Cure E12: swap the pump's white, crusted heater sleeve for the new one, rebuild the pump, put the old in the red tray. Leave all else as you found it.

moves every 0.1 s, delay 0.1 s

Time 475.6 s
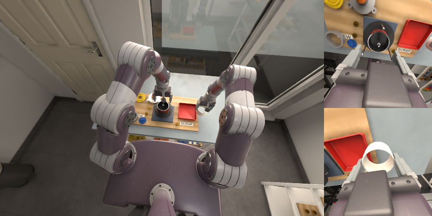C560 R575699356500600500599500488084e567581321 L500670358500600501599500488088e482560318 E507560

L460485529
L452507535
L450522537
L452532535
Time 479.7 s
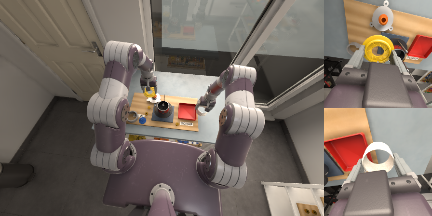C560 R575699355500600500599500488084e567581321 L481669372499600501599501488074e469562325 E507560

L548494463
L539500468
L527503477
L514503488
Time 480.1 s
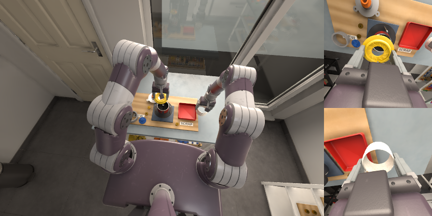C560 R575699356500600500599500488084e567581321 L498668359499600501599501488074e479557317 E507560

L505501495
hold
hold
L499513499500500499500
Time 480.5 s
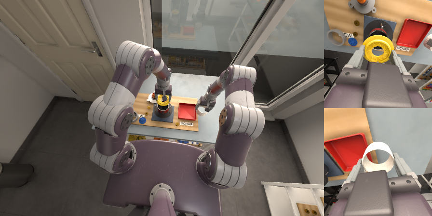C560 R575699355500600500599500488084e567581321 L501668357500600500599500488074e481558315 E507560

L500527499
L500534499
L500531499
L499524498
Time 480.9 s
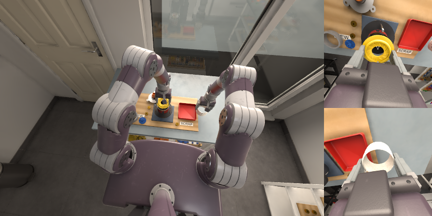C560 R575699356500600500599500488084e567581321 L501679357500600500599500488074e483563319 E507560

L499515499
L499509499
L499507499
L500506499
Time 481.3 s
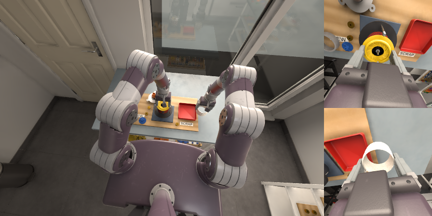C560 R575699355500600500599500488084e567581321 L501686357500600500599500488074e485569322 E507560

L500506499
hold
hold
L499502499500500500510
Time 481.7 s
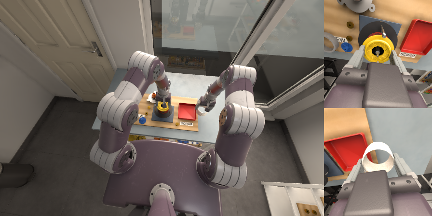C560 R575699356500600500599500488084e567581321 L501687357500600500599500488074e485571323 E507560

L499502499500500500508
hold
hold
hold
hold
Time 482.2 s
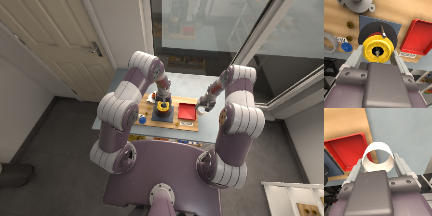C560 R575699356500600500599500488084e567581321 L501687357500600500599500488082e485571323 E507560

L499499498
L499486498
L498468498
L497448499
L493439498500501500460
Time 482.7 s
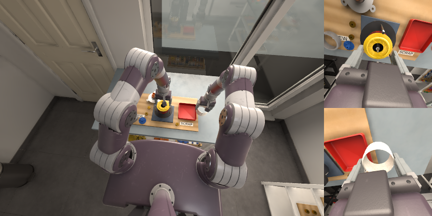C560 R575699355500600500599500488084e567581321 L501679356500600500599500488082e484566320 E507560

L481446498500504500460
L466462498500508500460
L451488498499511500500
L441511497499512500500
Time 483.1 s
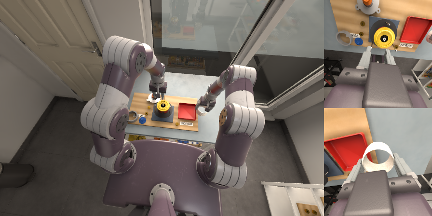C560 R575699356500600500599500488084e567581321 L492660356501600501598500480030e476552312 E507560

L438528497500513501500
L441536497501513501500
L444541496500512501500
L447544496500511501500
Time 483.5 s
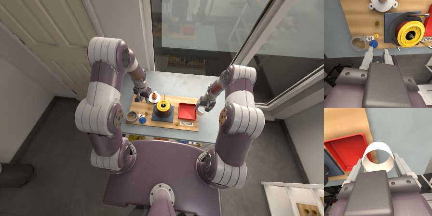C560 R576699356500600500599500488084e567581321 L468672355501600500593499463030e464555316 E507560

L448546496501511502500
L449548496501511502500
L451548497501511501500
L453547497501510501500
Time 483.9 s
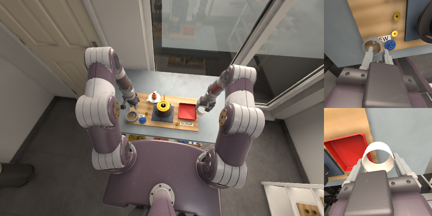C560 R576699356500600500599500488084e567581321 L448692354501600500586499449030e452568326 E507560

L461539497501508501500
L472529497501506501500
L485515498
hold
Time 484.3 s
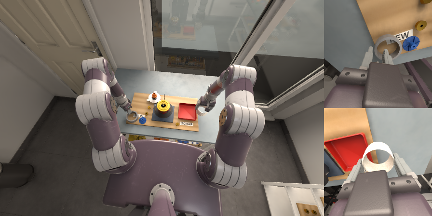C560 R576699355500600500599500488084e568581321 L434707353501600500580499440030e440582331 E507560

hold
hold
hold
hold
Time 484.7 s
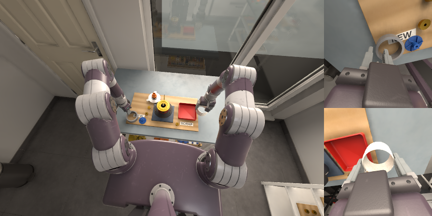C560 R576699355500600500599500488084e567581321 L433707353500600500580500440030e439583331 E507560

Re500501499 L499510499e498509509
L499520499
L499524499
L500520499
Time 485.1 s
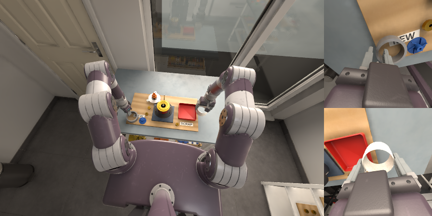C560 R576700356500600500599500488084e567582321 L433713353501600500580500440030e438587334 E507560

L500512499
L500504499500500500470
hold
hold
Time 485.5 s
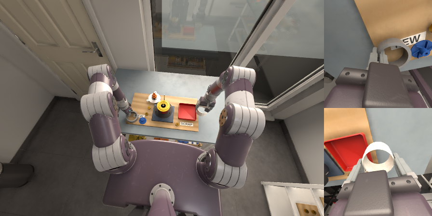C560 R576700355500600500599500488084e567582321 L433718353501600500580499440009e438593335 E507560

hold
L501497499
L501485499
L503470499
L508454500
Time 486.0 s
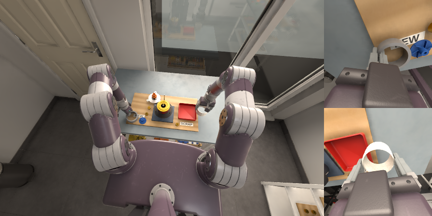C560 R576700355500600500599500488084e567582320 L433716353500600500580500440009e438591334 E507560

L514444501
L523441502
L531444503
L538449505
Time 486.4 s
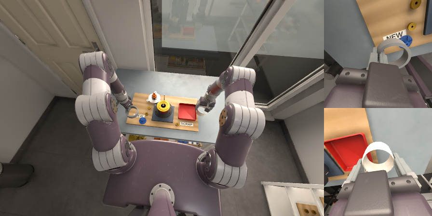C560 R576700355500600500599500488084e567582321 L439695354500600501580500440008e444572329 E507560

L544454506
L550460506
L554465507
L557471508
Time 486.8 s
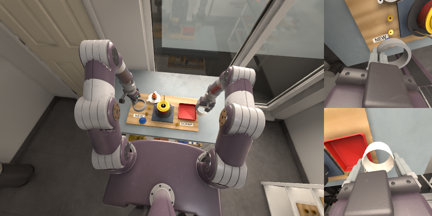C560 R576700356500600500599500488084e567582321 L456676357499600500580501440008e456558321 E507560

L559477508
L561486509
L560494508
L546504506
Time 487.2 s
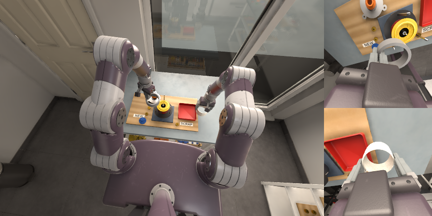C560 R576700356500600500599500488084e567582321 L479667361499600500580501440008e469555318 E507560

L529511503
L514510501
hold
hold
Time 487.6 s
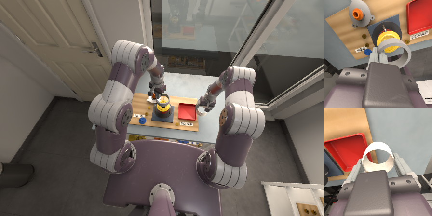C560 R575700355500600500599500488084e567582320 L493670363499600500580500440009e477559319 E507560

hold
L499511499
L499524499
L499530499
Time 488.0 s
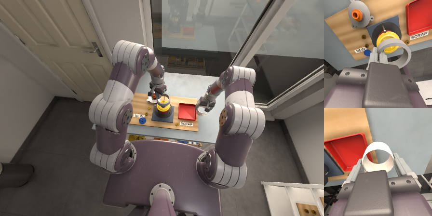C560 R575700356500600500599500488084e567582321 L493671363500600500580500440009e478560320 E507560

L499527499
L499519499
L499512498
L499507498
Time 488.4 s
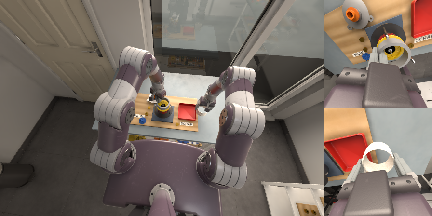C560 R575700355500600500599500488084e567582320 L493683362500600500580500440009e479568325 E507560

L500506499
L500505500
L500505499
hold
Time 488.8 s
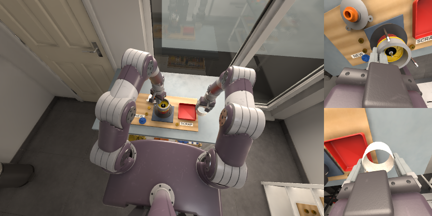C560 R575700355500600500599500488084e567582321 L493686363500600500580500440009e480570326 E507560

hold
L499501499500500500516
hold
L499501499
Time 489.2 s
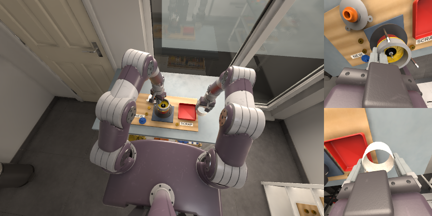C560 R575700356500600500599500488084e567582321 L493687363500600500580500440014e480571326 E507560

hold
hold
hold
L499497499
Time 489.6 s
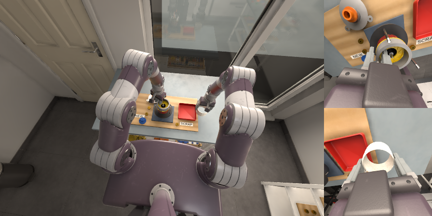C560 R575700355500600500599500488084e567582321 L493687363500600500580500440025e480571326 E507560

L499485499
L499471499
L498455497
L495447495500498500508
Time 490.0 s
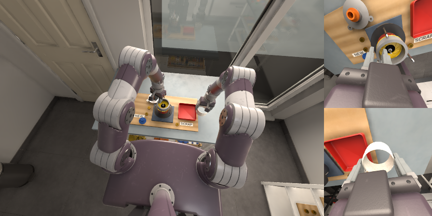C560 R575700355500600500599500488084e567582320 L493679362500600500580500440025e479567324 E507560

L487454490500494500500
L478472485500490500500
L468498478499486500500
L463520474499483500500
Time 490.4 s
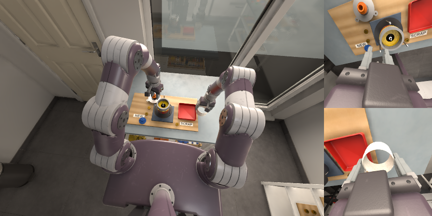C560 R575700356500600500599500488084e567582321 L487664359500600501586500448033e473554315 E507560

L462535474499482500500
L464543475500483500500
L468548477500485500500
L471551478500487501500
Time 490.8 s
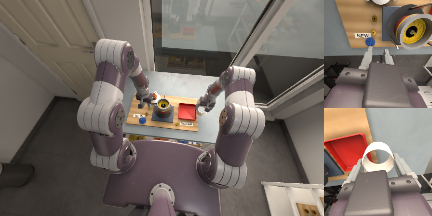C560 R576700356500600500599500488084e567582321 L472679348501600500596499471033e467557318 E507560

L475552481500489501500
L479552485501491500500
L485544490501493500500
L491532494
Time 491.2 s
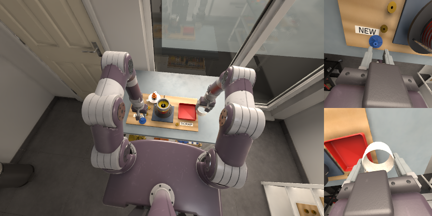C560 R576700356500600500599500488084e567582321 L463701341500600500599500486033e462572327 E507560

L497517496
hold
hold
hold
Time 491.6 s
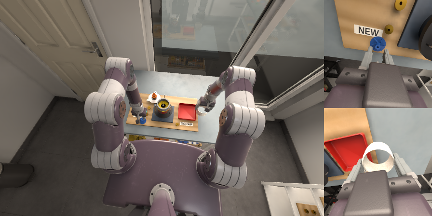C560 R576700355500600500599500488084e567582321 L462707340500600500599500487033e461580330 E507560

L499510499
Re500501501 L499520499e500521502
Re500501502 L499523499e500524500
L500519499
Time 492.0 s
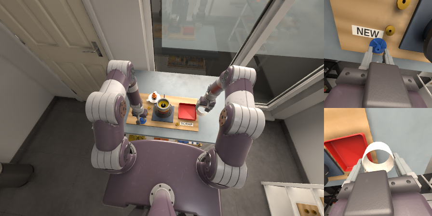C560 R576699356500600500599500488084e567581321 L462711340500600500599500487033e461583331 E507560

L500511499
L500505499500500500468
hold
hold
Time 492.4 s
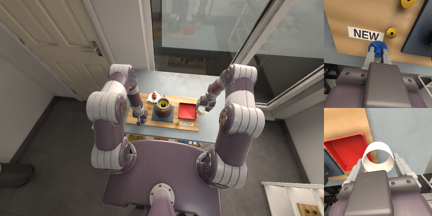C560 R576698355500600500599500488084e567580321 L462715340500600500599500488017e461588331 E507560

hold
L500497499
L500485499
Re500500499 L500470499e499472496
L501454499e499459486
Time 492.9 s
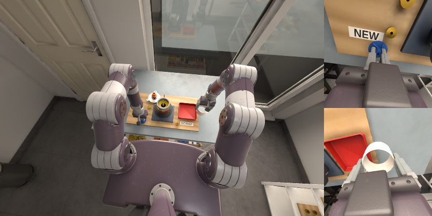C560 R576698355500600500599500488084e567580321 L462713340500600500599500488017e461586330 E507560

L503444500
L509440502
L516440505
L525444510
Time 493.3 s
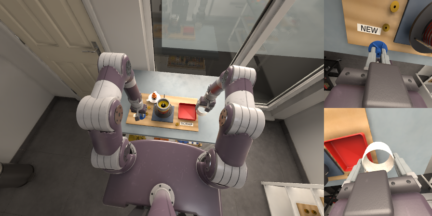C560 R576699356500600500599500488084e567581321 L463693341500600501599500488017e462568322 E507560

L533449513
L542455516
L548462518
L552473520
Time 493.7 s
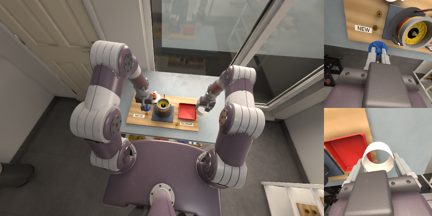C560 R576699356500600500599500488084e567581321 L476672346499600500599501488017e468554312 E507560

L554484520500500498500
L547503518
L536519513
L520528507
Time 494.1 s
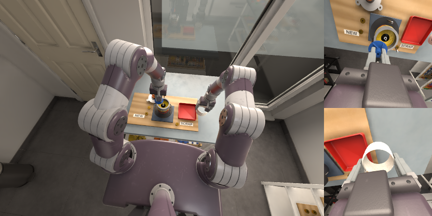C560 R575699356500600500599500488084e567581321 L496666355499600500599501488017e478555313 E507560

L507527502
L500517500
hold
hold
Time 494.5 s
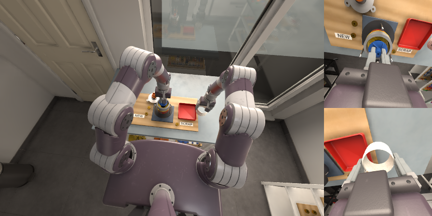C560 R575699355500600500599500488084e567581321 L501676356500600500599500488017e482563317 E507560

hold
L500503498
L500507498
L500507498
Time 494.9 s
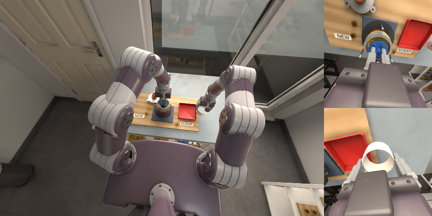C560 R575699356500600500599500488084e567581321 L501676357500600500599500488017e482563318 E507560

L499505499
L499504499
L499505499
L499507499
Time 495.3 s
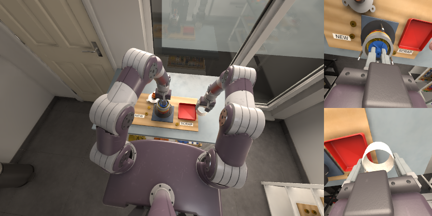C560 R575699355500600500599500488084e567581321 L501679356500600500599500488017e483565319 E507560

L499509499
L499510499
hold
hold
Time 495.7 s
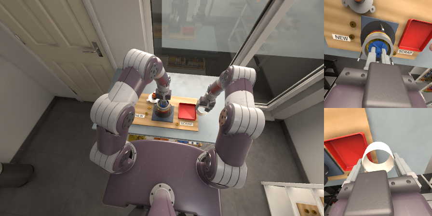C560 R576699356500600500599500488084e567582322 L502680358500600501599500488017e483566320 E507560

L499506498
hold
L499508498
L499510498
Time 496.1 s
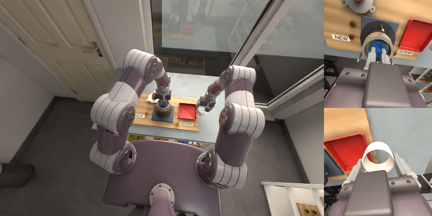C560 R576699356500600500599500488084e567582322 L502681357500600501599500488017e483567320 E507560

L499512498
L499512498
L499513498
L499512498
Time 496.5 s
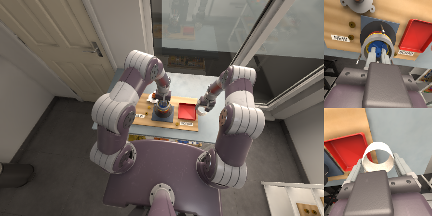C560 R576699356500600500599500488084e567582322 L502683357500600501599500488017e484568321 E507560

L499510498
hold
hold
L499504498
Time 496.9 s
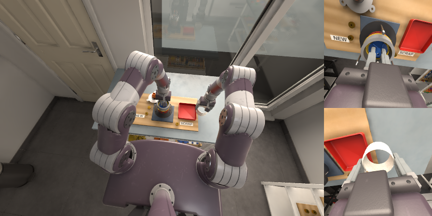C560 R576699356500600500599500488084e567582322 L502684358500600501599500488017e484569322 E507560

L499500498499500500515
L499499498
hold
hold
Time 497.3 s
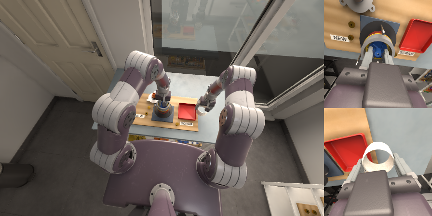C560 R575699356500600500599500488084e567581321 L501683356500600500599500488032e484568320 E507560

hold
hold
L499497499
L499485499
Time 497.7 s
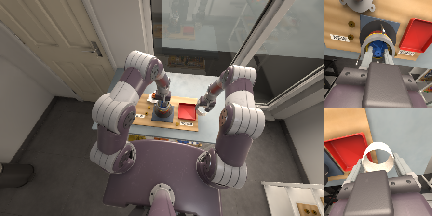C560 R575699356500600500599500488084e567581321 L501683356500600500599500488032e484568321 E507560

L499470500
L498455502
L495448508500500500508
L488461520
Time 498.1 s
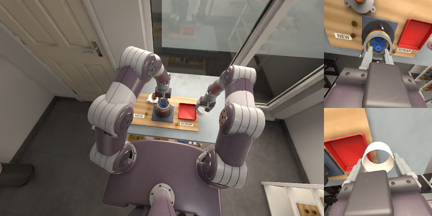C560 R575699355500600500599500488084e567581321 L501673357500600500599500487032e481561316 E507560

L482483532
L477509541
L476527545
L476540543
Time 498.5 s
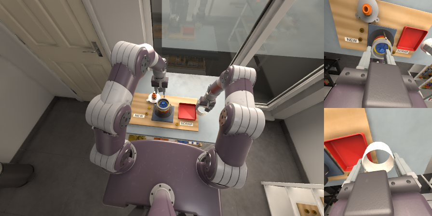C560 R575699356500600500599500488084e567581321 L495664369501600500599499488040e477561320 E507560

L478546539
L480549535
L483550530
L487544521
